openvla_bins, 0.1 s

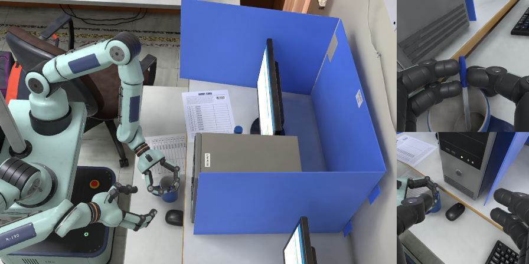R -184 226 1481, 66 -3 75, 56 70 -45, 83, tips 0 -54 177, 15 52 178, -15 52 178. L -104 222 1799, 60 79 -12, -79 58 -20, 5, tips 0 15 159, 15 -13 160, -15 -12 160. Camera 1725, 5 -57 -82

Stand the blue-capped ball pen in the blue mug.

128 128 128 128 128 128 140 128 128 128 128 128 128 128 128 128 128 129 129 128 128 128 3 128 128 128 128 128 128 128 128 128
